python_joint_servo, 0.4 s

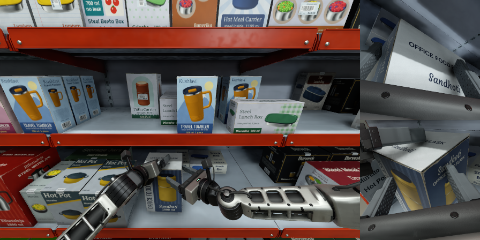R joints 75 39 -105 109 -30 -30 -72, 515 10 903, 69 70 -19, 71 -70 0, 77. L joints 25 24 -34 112 1 -51 -118, 574 105 915, 92 -25 -29, -10 -89 44, 110. Torso joints 355. Camera 134 0 1270, 94 0 -34, 0 -100 0
right.servo_j([1.310, 0.675, -1.834, 1.911, -0.524, -0.529, -1.256])
right.gripper.move(0.077)
left.servo_j([0.439, 0.422, -0.601, 1.948, 0.010, -0.897, -2.068])
left.gripper.move(0.110)
torso.move(0.355)

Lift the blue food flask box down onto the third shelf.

right.servo_j([1.264, 0.644, -1.810, 1.858, -0.587, -0.467, -1.232])
right.gripper.move(0.075)
left.servo_j([0.418, 0.411, -0.614, 1.930, 0.006, -0.834, -2.052])
